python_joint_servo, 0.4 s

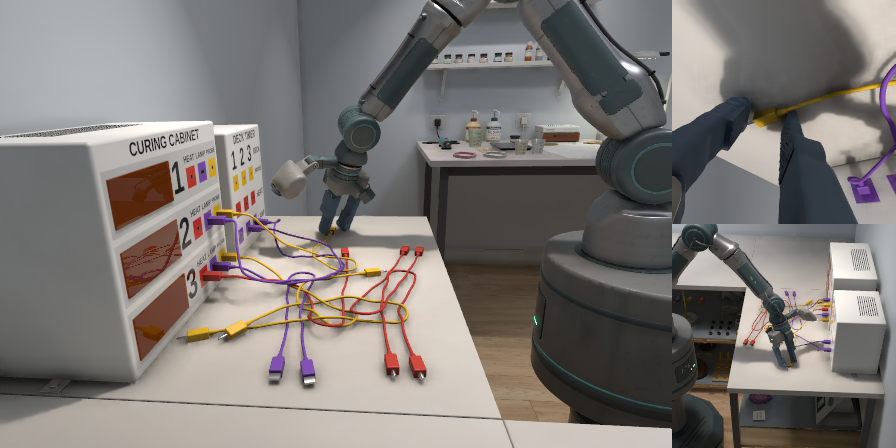R joints -14 31 110 -32 21 69, 623 95 18, 39 -10 -92, 44 90 9, 37. Torso joints 38. Base. Camera 164 904 314, 45 -84 -30, -88 -47 -3
arm.servo_j([-0.237, 0.537, 1.921, -0.557, 0.365, 1.200])
arm.gripper.move(0.037)
torso.move(0.038)
base.move(0.000, 0.000, 0.000)

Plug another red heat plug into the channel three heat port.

arm.servo_j([-0.224, 0.505, 1.974, -0.568, 0.377, 1.261])
